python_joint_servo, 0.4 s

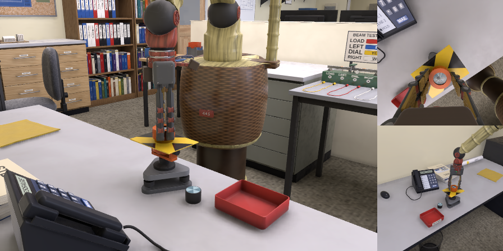R joints -6 31 27 82 0 40 59, 657 62 161, 0 0 -100, -80 -60 0, 56. Torso joints 264. Camera 1400 479 441, -86 -40 -30, -42 91 0
arm.servo_j([-0.098, 0.541, 0.467, 1.433, -0.002, 0.699, 1.021])
arm.gripper.move(0.056)
torso.move(0.264)

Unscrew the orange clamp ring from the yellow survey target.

arm.servo_j([-0.097, 0.541, 0.469, 1.427, 0.001, 0.709, 0.112])
arm.gripper.move(0.051)
